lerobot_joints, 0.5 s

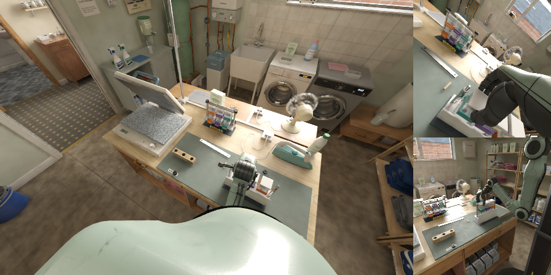R joints -10 -5 132 -5 -89 5, 503 74 227, 3 -1 -100, 100 6 3, 50, tips 21 17 149, 31 87 150, 8 86 150, -13 52 67. Torso joints 830. Base. Camera 95 40 944, 54 33 -78, 53 -85 0
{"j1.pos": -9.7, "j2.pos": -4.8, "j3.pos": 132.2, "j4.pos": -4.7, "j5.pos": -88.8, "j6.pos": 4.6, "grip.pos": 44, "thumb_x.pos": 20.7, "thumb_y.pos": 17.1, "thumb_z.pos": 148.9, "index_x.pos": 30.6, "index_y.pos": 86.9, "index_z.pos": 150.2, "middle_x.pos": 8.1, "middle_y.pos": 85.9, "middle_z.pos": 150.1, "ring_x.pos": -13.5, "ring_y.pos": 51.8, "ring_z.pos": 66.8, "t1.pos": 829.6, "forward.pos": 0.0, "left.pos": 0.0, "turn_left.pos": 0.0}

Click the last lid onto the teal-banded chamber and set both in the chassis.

{"j1.pos": -9.7, "j2.pos": -4.9, "j3.pos": 132.0, "j4.pos": -4.7, "j5.pos": -88.4, "j6.pos": 4.6, "grip.pos": 45, "thumb_x.pos": 20.5, "thumb_y.pos": 15.9, "thumb_z.pos": 148.8, "index_x.pos": 30.8, "index_y.pos": 87.9, "index_z.pos": 150.2, "middle_x.pos": 7.6, "middle_y.pos": 85.9, "middle_z.pos": 149.9, "ring_x.pos": -13.5, "ring_y.pos": 51.9, "ring_z.pos": 66.8, "t1.pos": 829.5, "forward.pos": 0.1, "left.pos": 0.0, "turn_left.pos": 0.0}
